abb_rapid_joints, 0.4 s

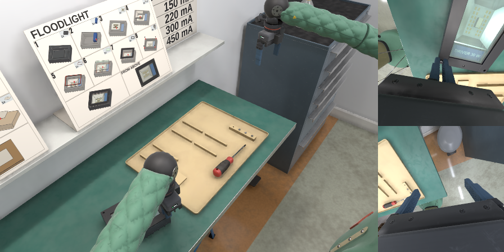R joints 107 59 -86 98 -79 107 -140, 759 -410 235, 0 0 -100, 0 -100 0, 110. L joints 95 67 -87 132 97 -95 148, 566 295 60, -1 0 -100, 99 -12 -1, 8. Torso joints 454. Camera 150 557 863, 56 -48 -68, -67 -75 -2
T_ROB_R: MoveAbsJ [106.9,59.4,-86.0,97.6,-78.9,106.9,-139.8], vmax, fine, tool0;
T_ROB_R: g_MoveTo 110.0;
T_ROB_L: MoveAbsJ [95.2,67.5,-86.8,131.5,96.7,-94.5,147.7], vmax, fine, tool0;
T_ROB_L: g_MoveTo 7.8;
Set_torso [454.2];

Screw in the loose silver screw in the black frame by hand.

T_ROB_R: MoveAbsJ [107.3,59.1,-85.8,97.3,-78.6,107.4,-139.8], vmax, fine, tool0;
T_ROB_L: MoveAbsJ [95.6,67.6,-86.4,131.5,97.2,-94.8,97.8], vmax, fine, tool0;
T_ROB_L: g_MoveTo 5.1;
Set_torso [447.2];
